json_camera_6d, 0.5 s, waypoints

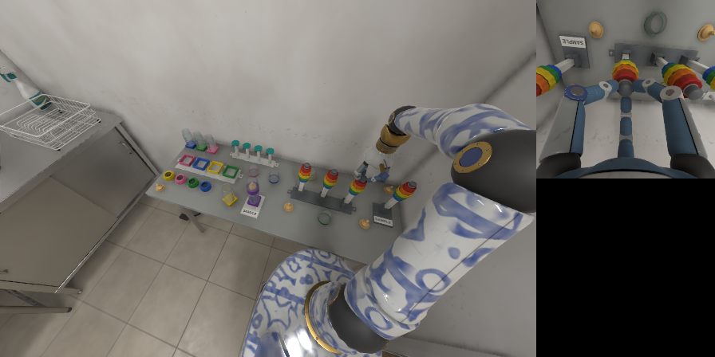R 371 -8 687, -1 60 80, -73 -55 41, 22, tips 0 -20 146, 16 10 146, -15 10 146. Base. Camera 1592, 0 -59 -80
{"arm": {"position": [0.371, -0.008, 0.687], "rotation": [-0.682, 0.583, -0.442, -0.731, -0.548, 0.406], "gripper": 0.022, "thumb": [0.000, -0.020, 0.146], "index": [0.016, 0.010, 0.146], "middle": [-0.015, 0.010, 0.146]}, "base": [0.000, 0.000, 0.000]}

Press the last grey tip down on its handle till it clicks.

{"arm": {"position": [0.371, -0.023, 0.667], "rotation": [-0.682, 0.584, -0.441, -0.731, -0.548, 0.405], "gripper": 0.011, "thumb": [0.000, -0.013, 0.146], "index": [0.011, 0.006, 0.147], "middle": [-0.010, 0.006, 0.147]}, "base": [0.000, 0.000, 0.000]}
